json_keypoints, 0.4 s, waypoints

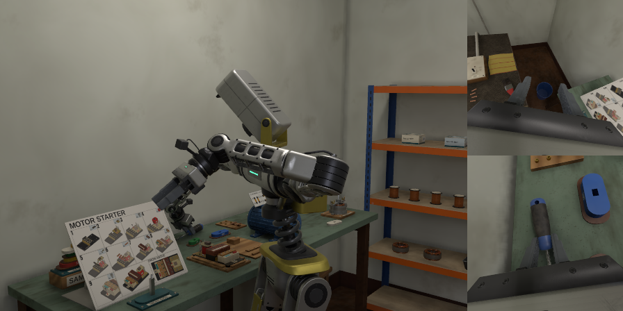R 150 -721 20, -52 -38 -76, -59 80 0, 25. L 484 290 422, 79 0 -61, 0 -100 0, 56. Base. Camera 719 1515 717, -33 -93 -14, -94 33 0
{"right": {"points": [212.4, -675.3, 111.8, 163.5, -739.7, 20.2, 136.6, -703.2, 20.1]}, "left": {"points": [389.2, 290.0, 495.1, 484.1, 252.5, 421.6, 483.8, 328.1, 421.5]}, "base": [0.0, 0.0, 0.000]}

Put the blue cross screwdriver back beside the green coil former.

{"right": {"points": [213.3, -675.5, 111.6, 171.2, -749.6, 20.1, 129.9, -692.6, 19.9]}, "left": {"points": [389.1, 290.1, 495.1, 484.1, 252.7, 421.5, 483.8, 328.2, 421.5]}, "base": [-0.1, 0.0, 0.000]}
